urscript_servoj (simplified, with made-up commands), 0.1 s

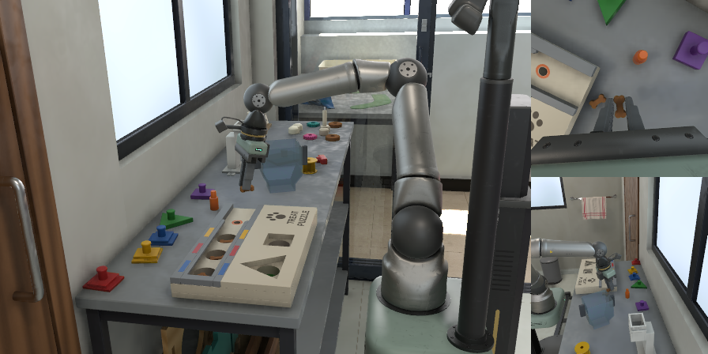R joints -89 -39 -85 108 -36 67 -19, 468 -151 77, 18 10 -98, 53 -85 1, 18. Torso joints 306. Camera 107 1162 569, 21 -92 -33, -98 -21 -3
servoj([-1.5524, -0.6749, -1.4914, 1.8799, -0.6249, 1.1771, -0.3370])
rq_move(213)
set_torso([0.306])

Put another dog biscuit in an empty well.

servoj([-1.5130, -0.6259, -1.3815, 1.9385, -0.5730, 1.1834, -0.2706])
rq_move(220)
